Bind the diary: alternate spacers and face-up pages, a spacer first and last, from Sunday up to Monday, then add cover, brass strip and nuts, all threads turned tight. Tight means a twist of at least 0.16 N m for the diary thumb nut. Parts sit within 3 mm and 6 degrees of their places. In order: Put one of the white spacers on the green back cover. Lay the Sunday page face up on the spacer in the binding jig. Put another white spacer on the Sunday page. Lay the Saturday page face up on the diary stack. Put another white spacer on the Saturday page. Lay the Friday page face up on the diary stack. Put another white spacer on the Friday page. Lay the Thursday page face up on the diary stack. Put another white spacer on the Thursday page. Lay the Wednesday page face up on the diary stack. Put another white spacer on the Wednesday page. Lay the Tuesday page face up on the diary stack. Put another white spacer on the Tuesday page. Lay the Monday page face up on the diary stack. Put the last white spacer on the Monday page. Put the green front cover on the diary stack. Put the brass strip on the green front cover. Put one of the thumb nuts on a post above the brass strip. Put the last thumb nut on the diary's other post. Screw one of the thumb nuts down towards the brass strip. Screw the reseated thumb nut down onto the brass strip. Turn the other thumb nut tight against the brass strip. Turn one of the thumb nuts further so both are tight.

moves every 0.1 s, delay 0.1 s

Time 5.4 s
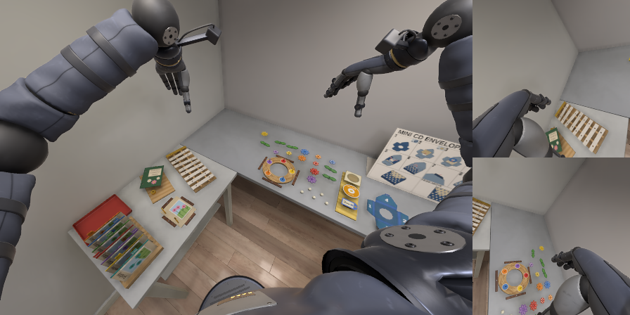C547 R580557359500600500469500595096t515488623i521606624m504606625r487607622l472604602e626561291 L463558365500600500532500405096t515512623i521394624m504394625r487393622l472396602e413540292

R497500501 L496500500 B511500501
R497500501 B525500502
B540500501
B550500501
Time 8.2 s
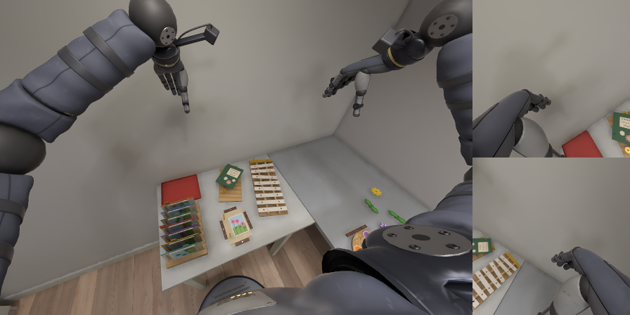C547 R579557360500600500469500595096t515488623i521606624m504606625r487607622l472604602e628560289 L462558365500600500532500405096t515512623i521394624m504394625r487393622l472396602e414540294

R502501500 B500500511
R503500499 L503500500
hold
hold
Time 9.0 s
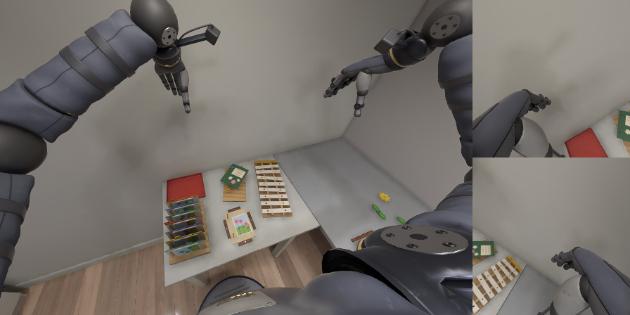C547 R580557360500600500469500595096t515488623i521606624m504606625r487607622l472604602e627561290 L462558365500600500532500405096t515512623i521394624m504394625r487393622l472396602e413540292

Ri501500500m501500500r500484501l500495502
Ri502500500r500456492l502471507
Ri502500500m502500500r502439465l506443491
Rr503455448l507443463
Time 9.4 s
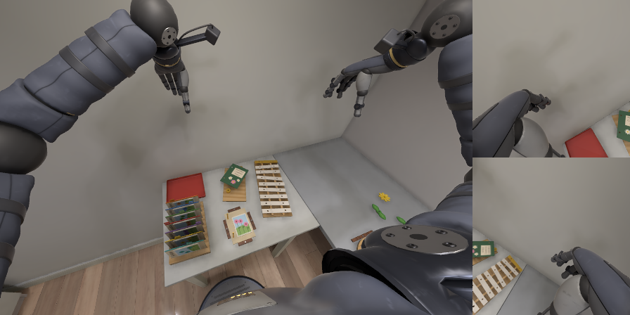C547 R580557360500600500469500595096t515488623i523605624m505606625r487572618l473583609e627561290 L462558365500600500532500405096t515512623i521394624m504394625r487393622l472396602e413540292

Rl504470455
Rl500494469
Rl500500491
Rt500502501i500496501m500498500r500501496l501500496
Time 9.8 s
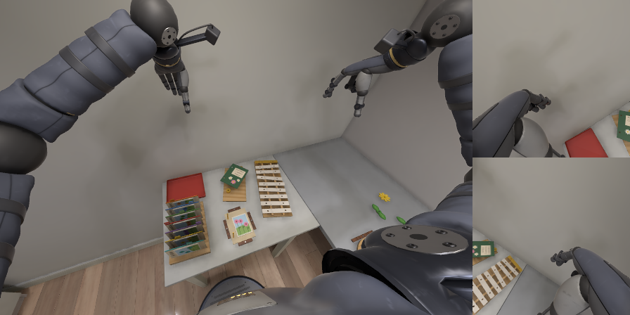C547 R580557360500600500469500595096t515488623i523606624m506606625r490540570l478539562e627561290 L462558365500600500532500405096t515512623i521394624m504394625r487393622l472396602e413540292

R498507501500501500500t500511501i500486501m500489500 L495504496500502500500
R495517503500502500500t500511501i500486501m500488500l500501498 L489510491501505499500
R491530506500503500500t500513500i501489500m500488500r500500499 L480517485502508498500
R487540508500504500500t500512500i501489500m500488500 L472523479502511498500
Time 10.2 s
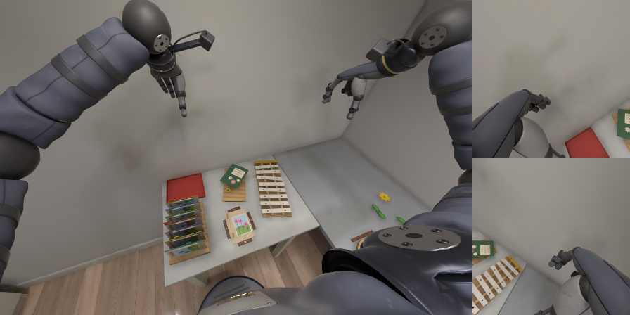C547 R578562361500600500470500596080t515499624i523591626m506595625r490540567l479539560e626563290 L459561363501600501527501404096t515512623i521394624m504394625r487393622l472396602e409542291

R485548509500505500500t500513500i500489500m500488500 L467528475502513498500
R485551510500505499500t500514500i500489500m500488500 L466530473502514497500
R485553510500505499500t500512500i500488500m500488500 L466531472502514497500
R486553510500506500500t500510500i500489500m500488500 L466530471502514498500e459523453
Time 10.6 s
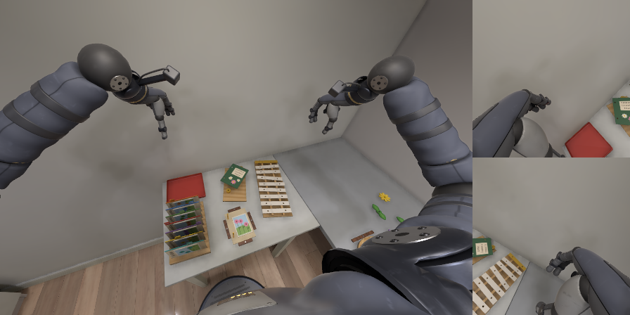C547 R573583365500600500477500597048t515515624i524577626m506580625r490540566l478539560e624576290 L446573352505600504508504400096t515512623i521394624m504394625r487393622l472396602e391554279

R486553511501506500500t500508500i500494500m500495500 L466531472502514498500
R486552511501505500500t500502500i500497500m500495500 L466531472502515497500
R485552511500505500500t500503500 L466531472503515497500
R485553510500506500500t500505499i499496499m500496499r500500499l500500499 L465531472503514497500
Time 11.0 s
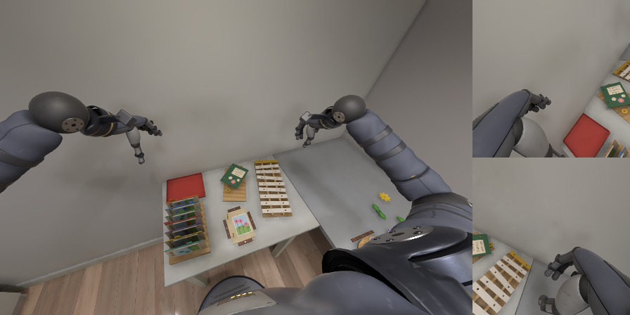C547 R567606370500600500485500599031t515523624i524569626m506570625r490540566l478539560e619586289 L432586340509599506486508401096t515512623i521394624m504394625r487393622l472396602e375564257

R486553510501506500500t500501500i500500499m500499500r499500500 L465531473502514497500
R486553510501505500500t499500500i500501500r499500500 L466531473502514498500
R486552511500505500500t500499500r500500501l501500500 L466530473503514498500
R486552511500506500500r501500500 L466531473503515498500
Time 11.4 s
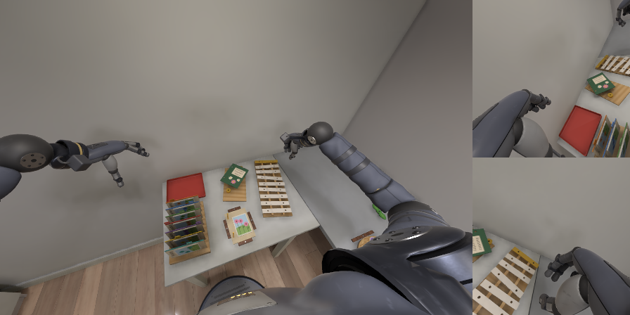C547 R560629374500600500493500600028t515525624i524568625m506569625r489540566l478539559e612598288 L417599329514599508466513407096t515512623i521394624m504394625r487393622l472396602e367568234

R486552511501506500500 L465531473502515498500
R485553511501506500500 L465531473502515498500
R485553511500505500500 L467530474502514497500
R486553511500505500500 L470528476502513498500
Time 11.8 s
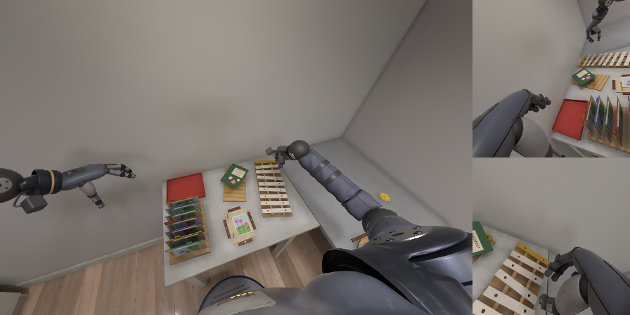C547 R554651379500600500502500600028t515525624i524569625m506569625r491540566l479539559e602609288 L402613317519598508448517416096t515512623i521394624m504394625r487393622l472396602e366568218

R488550510501505500500 L476522481502511499500
R490547508501505499500 L483516486502508499500
R494539505 L490508492501505499500
R498528502 L497503497
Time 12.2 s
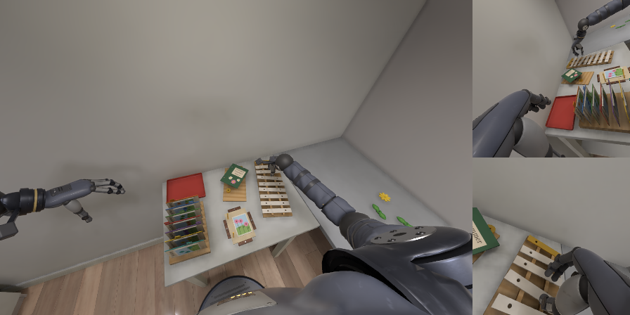C547 R549673383500600499509500600028t515525624i524569625m506569625r491540566l479539559e590617289 L393621309523597508437521425096t515512623i521394624m504394625r487393622l472396602e366568212

R501515500
hold
hold
hold
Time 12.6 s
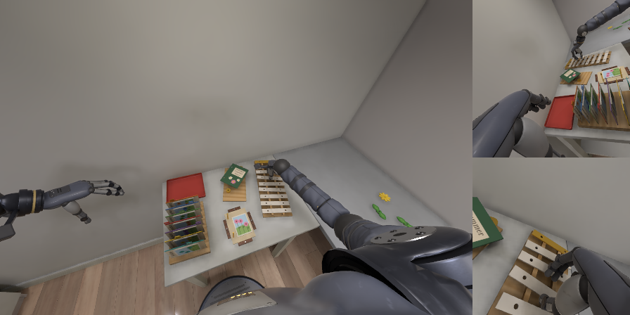C547 R549678383501600500509500600028t515525624i524569625m506569625r491540566l479539559e586619288 L393621309523597508436521426096t515512623i521394624m504394625r487393622l472396602e366568212

hold
hold
R501507501500500501500
R502513501
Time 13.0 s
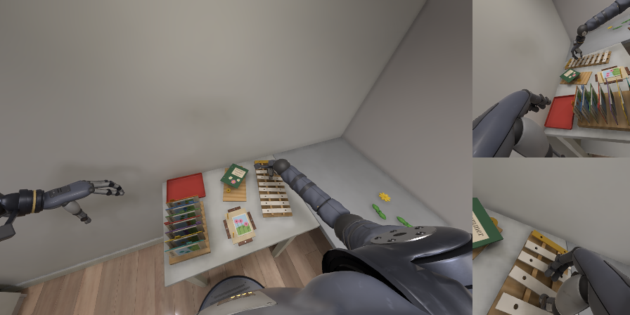C547 R549678383500600500509500600028t515525624i524569625m506569625r491540566l479539559e586619288 L393621309523597508436521426096t515512623i521394624m504394625r487393622l472396602e366568212

R501515500
R500513500
R500508500
R499503500
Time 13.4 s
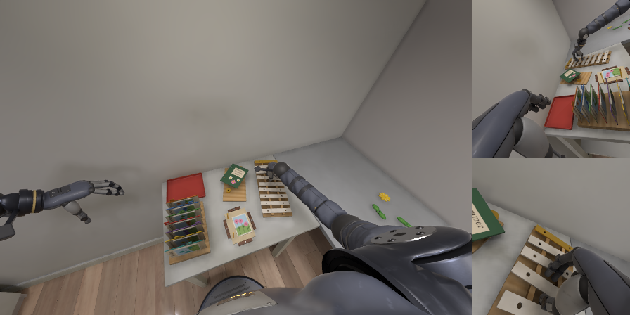C547 R549684383500600500509500600028t515525624i524569625m506569625r491540566l479539559e584620288 L393621309523597508436521426096t515512623i521394624m504394625r487393622l472396602e366568212

hold
hold
Rt500503500i500495500m500496500
Rt500510500m500490500
Ri500494500m500495500
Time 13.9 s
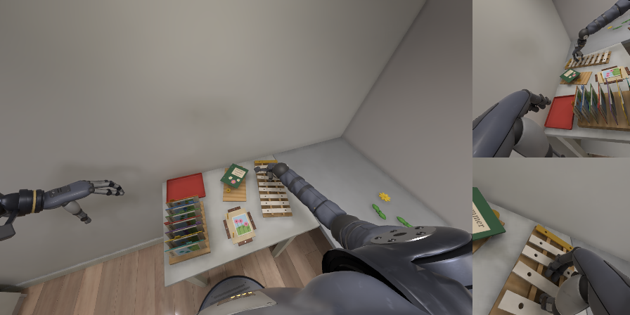C547 R549685383500600500509500600027t515526624i524567626m506568625r491540566l479539559e584620288 L393621309523597508436521426096t515512623i521394624m504394625r487393622l472396602e366568212

Rt500503501i500494500m500494500
Rt500501499i500498499m500497498
Rt500505498i499498499m500496498r499500498l500500498
Rt501507497r500500497
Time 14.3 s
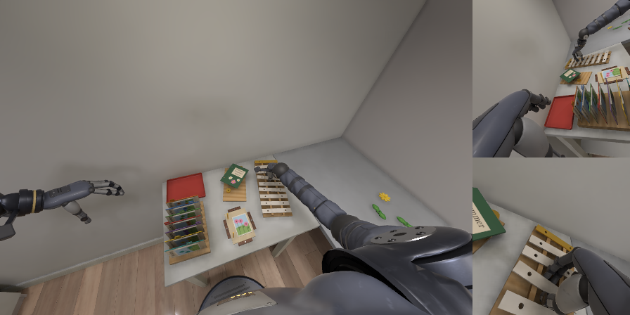C547 R549685383500600500509500600018t515529625i524562626m506562626r491540566l479539559e584620288 L393621309523597508436521426096t515512623i521394624m504394625r487393622l472396602e366568212

Rt501508498i500497499m500496499r500500497l500500497
Rr500500497
Rr500500497l500501498
hold
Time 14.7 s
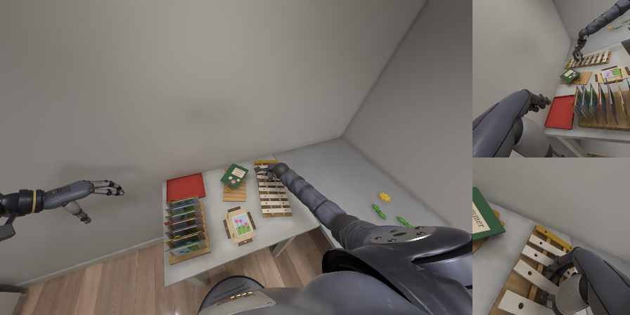C547 R549685383500600500509500600018t515530624i524563625m506562626r490540562l479539556e584620288 L393621309523597508436521426096t515512623i521394624m504394625r487393622l472396602e366568212

R500498500
R500491500t500507499r500501498l500501499
R499482498500499500500
R494477492500493500500
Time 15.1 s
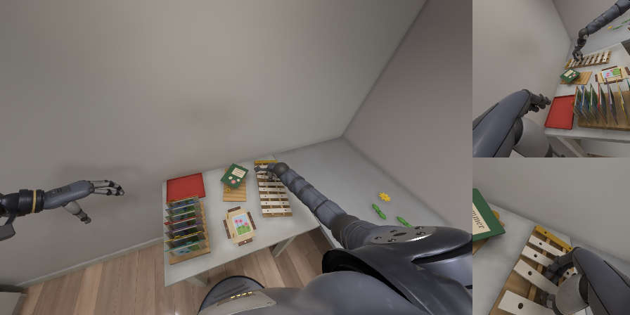C547 R549683383500600500509500600018t515530624i524563625m506562626r490540560l478540555e585620288 L393621309523597508436521426096t515512623i521394624m504394625r487393622l472396602e366568212

R489477484500487500500
R485479479500483500500
R483481478500482500500e522488496
R483483478500482500500
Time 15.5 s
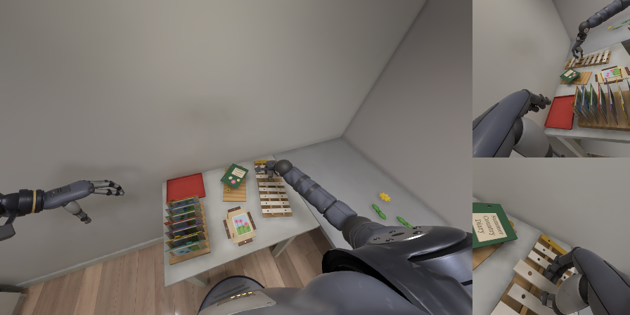C547 R545674377500600500493500600018t515530625i524563625m506562626r490541559l478541554e592617286 L393621309523597508436521426096t515512623i521394624m504394625r487393622l472396602e366568212

R483485479500482500500
R482488478499481501500
R483490478499481501500
R483492478500482500500
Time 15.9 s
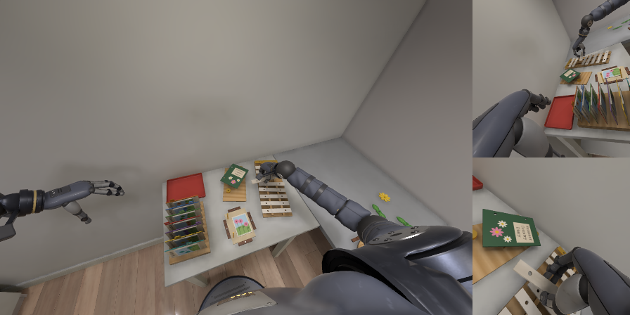C547 R537667368500600500466500594018t515530625i524563625m506562626r490541559l478541554e600613285 L393622309523597508436521426096t515512623i521394624m504394625r487393622l472396602e366568212

R483494478500482500500
R483497478500482500500
R483498479500482501500
R483499479499482501500
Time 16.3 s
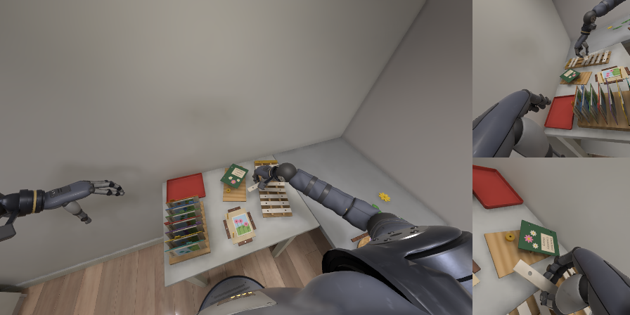C547 R530665358500600501442500581018t515530625i524563625m506562626r490541559l478541554e604609285 L393622309523597508436521426096t515512623i521394624m504394625r487393622l472396602e366568212

R483500478499481500500
R483500478500481500500
R482500478500482500500
R482500478500482500500
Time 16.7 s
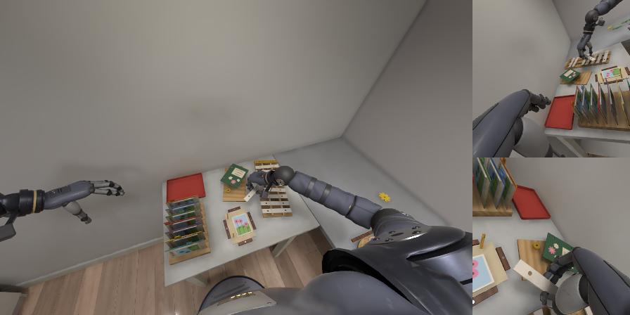C547 R522665349500600500422500562018t515530625i524563625m506562626r490541559l478541554e606606287 L393622309523597508436521426096t515512623i521394624m504394625r487393622l472396602e366568212

R483501478500482500500
R483500478500482501500
R483500478499482501500
R483500478499482500500
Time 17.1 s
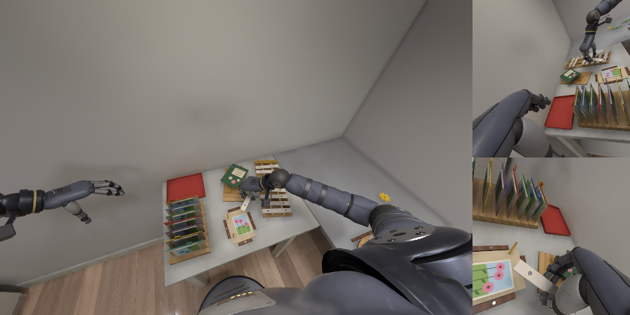C547 R515665339500600501408499539018t515530625i524563625m506562626r490541559l478541554e605606290 L393622309523597508436521426096t515512623i521394624m504394625r487393622l472396602e366568212

R483501478500481500500
R482500478500481500500
R482500478500482500500
R483500478500482500500
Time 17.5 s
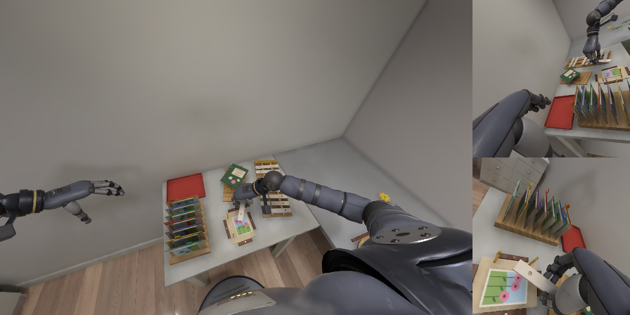C547 R507665330500600500401500512018t515530625i524563625m506562626r490541559l478541554e601606293 L393622309523597508436521426096t515512623i521394624m504394625r487393622l472396602e366568212

R483501478500482500500
R483500479500482500500
R483501479499482500500t501508498i499498500r499501500
R486505482499485500500
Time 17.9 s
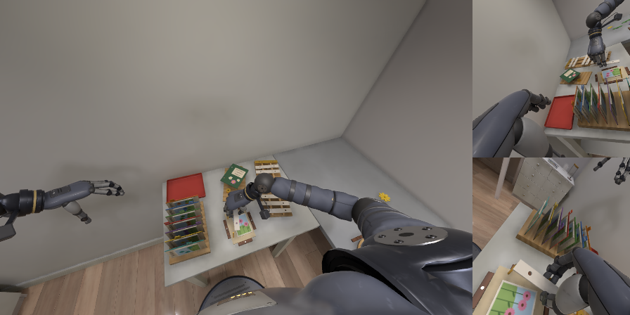C547 R500665320500600501401500485018t515530625i524563625m506562626r490541559l478541554e596608296 L393622309523597508436521426096t515512623i521394624m504394625r487393622l472396602e366568212

R489511486500489500500
R494515492500494500500
R498515497
R500510499
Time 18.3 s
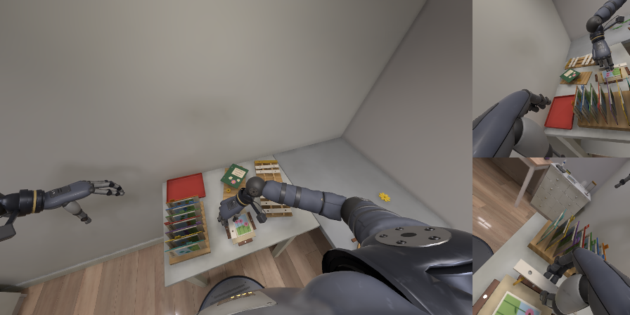C547 R495669315500600500405500469018t516530625i524563626m506562626r490542559l478541554e591611298 L393622309523597508436521426096t515512623i521394624m504394625r487393622l472396602e366568212

hold
hold
hold
R500500501500498500500
R501501501499496500500
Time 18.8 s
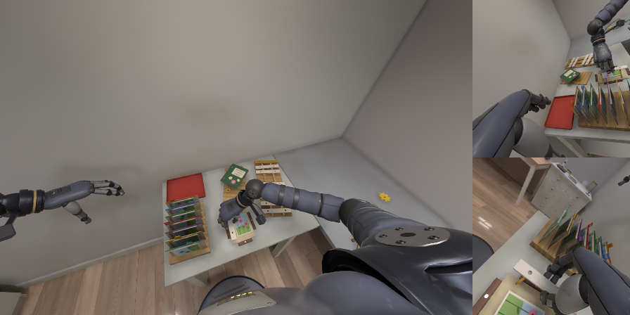C547 R495672314500600500405500468018t516530625i524563626m506562626r490542559l478541554e590612297 L393622309523597508436521426096t515512623i521394624m504394625r487393622l472396602e366568212

R501502501499495500500
R501503500499495500500
R500504500
R500504500
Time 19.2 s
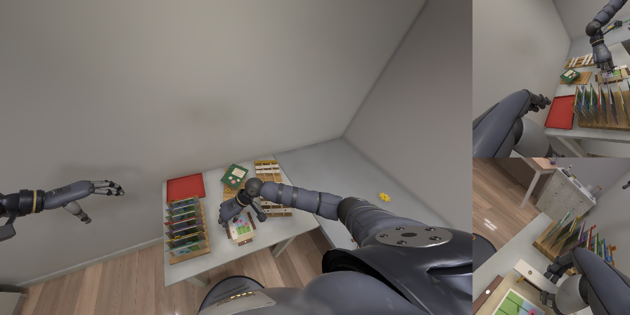C547 R495673315500600499407499462018t516530625i524563626m506562626r490542559l478541554e589611298 L393622309523597508436521426096t515512623i521394624m504394625r487393622l472396602e366568212

hold
R500501500
hold
hold
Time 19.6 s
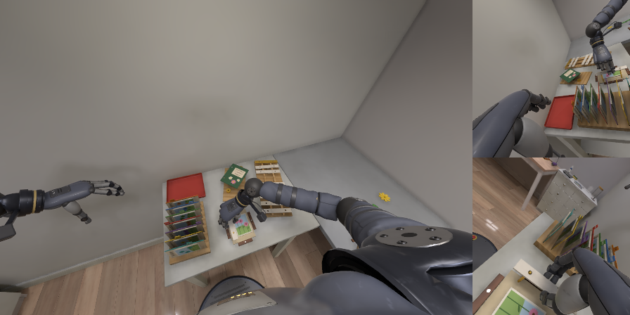C547 R495674315500600499408499462018t516530625i524563626m506562626r490542559l478541554e588612298 L393622309523597508436521426096t515512623i521394624m504394625r487393622l472396602e366568212

hold
R500506500
R500514499
R500519499
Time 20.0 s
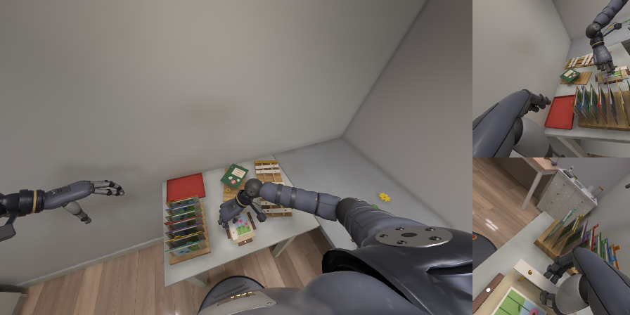C547 R495676315500600499408499462018t516530625i524563626m506562626r490542559l478541554e588612298 L393622309523597508436521426096t515512623i521394624m504394625r487393622l472396602e366568212

R500520500501500500500
R500518500t499507498i500496499m500496499l501500499
R500514499t499505498i500497499m500497499
R500507500t500502500i500499500m500499500l500499500
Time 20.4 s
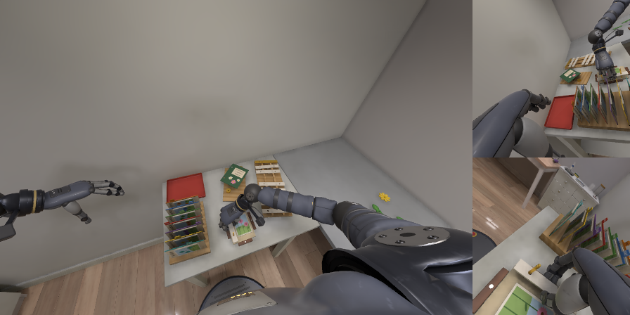C547 R495684315500600499408499462018t515530624i524563626m506562626r490542559l478541554e586614296 L393622309523597508436521426096t515512623i521394624m504394625r487393622l472396602e366568212

Rt501499500i500501500m500501500l500500501
Rt501498500i500503500m500502500
Rt500497500i500504500m500503500
Rt500496500i499505500m500504500
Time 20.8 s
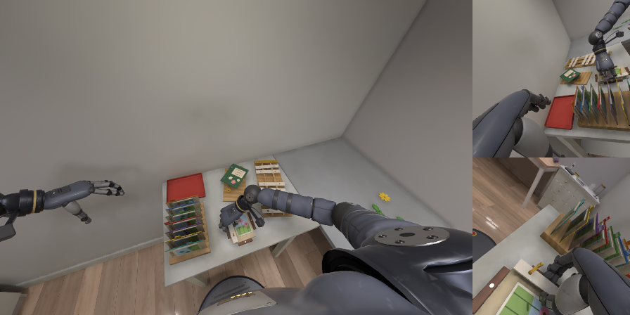C547 R495685315500600499408500462021t516528624i524565626m507564626r490542559l478541554e585615296 L393622309523597508436521426096t515512623i521394624m504394625r487393622l472396602e366568212

Rm500505499r500499503l500500502
Rt499498500i500501500m500503499r500499504
Rt499500500r500499504
Rr500499503l500500502
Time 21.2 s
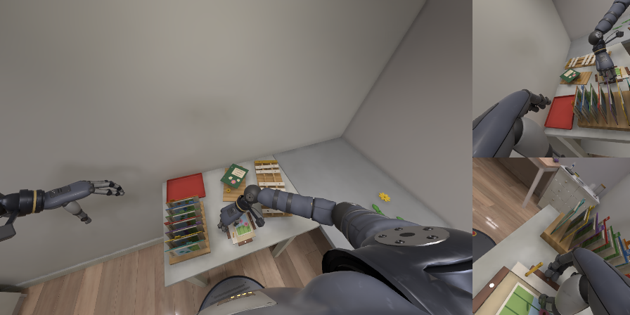C547 R495685315500600499408500462029t515525625i523569626m507569625r490541563l478541556e585615296 L393622309523597508436521426096t515512623i521394624m504394625r487393622l472396602e366568212

Rr500500502
Rr500500502
hold
Rl501499501
hold
R500499500t500505500i500494500m500496500l501499502
R500491500t500506500i500493500m500495500
R500481500t500505500i500493500m500495500
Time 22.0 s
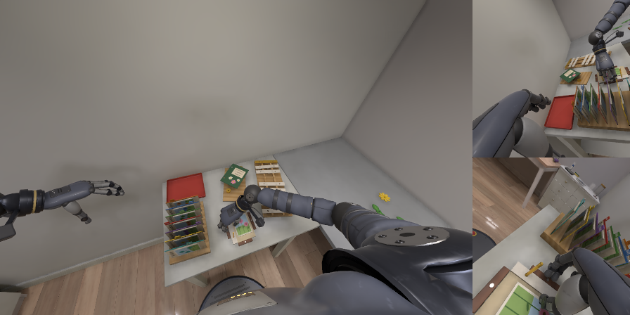C547 R495685315500600499408500462026t515526625i524567626m507568625r490540566l479540559e585615296 L393622309523597508436521426096t515512623i521394624m504394625r487393622l472396602e366568212

R499469500500501500500i500498500
R497461499500504500500t500505499i500496499m500497499r500500499l500500499
R491461498500512500500t500502500i500499500m500497500r501500500l500499500
R484467496500520501500t500503499i500498499m500498499r500500499l500500499
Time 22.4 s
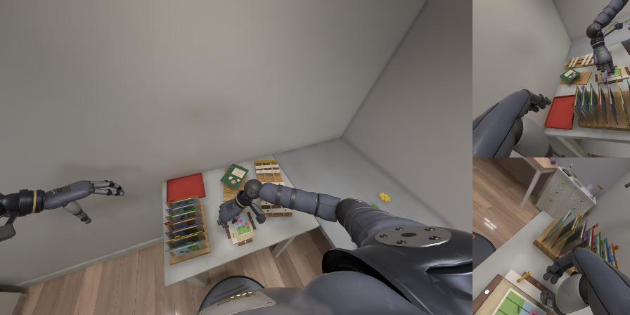C547 R495673315500600500407500464015t515532624i524561626m507563625r490540566l479540560e589612298 L393622309523597508436521426096t515512623i521394624m504394625r487393622l472396602e366568212

R481475495500523501500t500499500i500501500m500499500r500500501l501500500
R480480495500524501500
R480482495500525501500t500499500
R480483496500525501500
